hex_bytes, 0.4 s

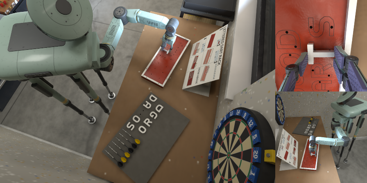R 197 1046 770, 0 100 0, -85 -1 52, 49. Base. Camera 1096, -3 93 37, 100 3 0

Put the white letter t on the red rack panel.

804806867800800800784800800800
